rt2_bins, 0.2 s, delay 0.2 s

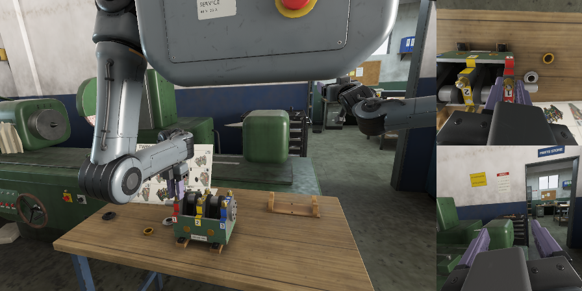R 535 -206 1333, 97 16 19, 14 -98 10, 80. L 272 328 976, 0 0 -100, 17 99 0, 25. Base. Camera -401 -48 1370, 92 28 -28, 28 -96 -5

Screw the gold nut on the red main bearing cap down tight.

0 128 128 128 128 128 128 38 128 129 127 128 127 179 187 128 128 128
